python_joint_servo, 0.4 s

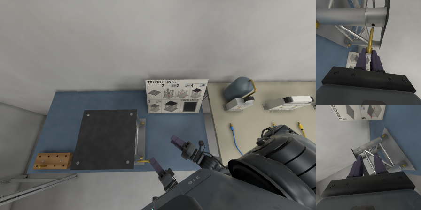R joints -14 53 -92 128 69 4 -68, 203 -128 964, 89 38 -27, -33 11 -94, 34. L joints -48 4 -67 111 69 29 -109, 167 27 992, 96 18 -20, 23 -12 97, 17. Torso joints 524. Base. Camera 209 -28 1631, 32 -18 -93, -49 -87 0
right.servo_j([-0.247, 0.933, -1.599, 2.236, 1.207, 0.074, -1.192])
right.gripper.move(0.034)
left.servo_j([-0.845, 0.070, -1.161, 1.939, 1.207, 0.515, -1.903])
left.gripper.move(0.017)
torso.move(0.524)
base.move(0.000, 0.000, 0.000)

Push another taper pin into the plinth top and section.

left.servo_j([-0.835, 0.105, -1.143, 1.980, 1.199, 0.489, -1.910])
left.gripper.move(0.011)
